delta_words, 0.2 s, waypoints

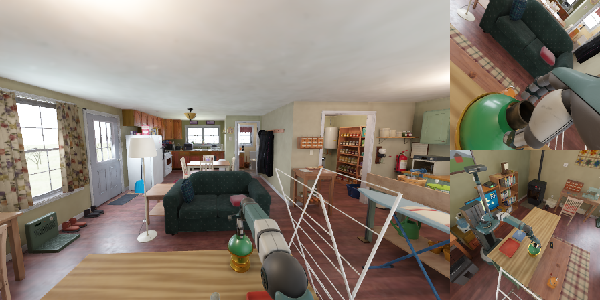R 85 536 787, 0 100 0, -8 0 100, 61, tips 15 10 124, 21 85 125, 4 86 125. Camera 730, 0 10 100, 100 0 0

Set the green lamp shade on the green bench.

R down 12 tipaway 0 close 28t500512500i500487500m500488500
